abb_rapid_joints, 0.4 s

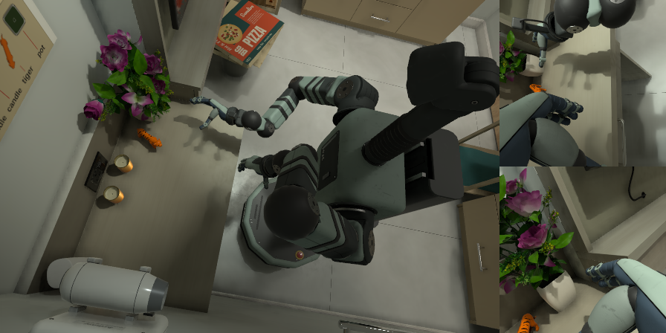R joints 26 38 113 116 -67 50 -86, 553 -168 120, 83 48 -27, 50 -87 0, 81, tips 13 -18 99, 17 96 101, 3 98 101, -11 98 98. L joints 137 7 69 142 55 3 -1, 308 32 162, -8 29 -95, -76 60 25, 81, tips 13 10 103, 18 -89 104, 3 -89 105, -11 -90 102. Torso joints 681. Base. Camera 400 328 1007, -7 -36 -93, -97 -17 14
T_ROB_R: MoveAbsJ [26.4,37.6,113.4,115.8,-67.3,49.7,-86.4], vmax, fine, tool0;
T_ROB_R: g_MoveTo 80.6;
T_ROB_R: Set_thumb [13.0,-18.1,98.7];
T_ROB_R: Set_index [17.3,96.3,101.0];
T_ROB_R: Set_middle [3.0,97.7,100.9];
T_ROB_R: Set_ring [-10.6,98.2,97.9];
T_ROB_L: MoveAbsJ [137.1,7.1,69.0,141.6,55.3,3.1,-0.8], vmax, fine, tool0;
T_ROB_L: g_MoveTo 80.6;
T_ROB_L: Set_thumb [12.6,10.3,103.3];
T_ROB_L: Set_index [17.7,-89.0,104.3];
T_ROB_L: Set_middle [3.4,-89.5,105.3];
T_ROB_L: Set_ring [-10.6,-90.1,102.1];
Set_torso [681.1];
Set_base [0.0,0.0,0.0];

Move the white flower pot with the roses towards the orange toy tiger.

Stop;
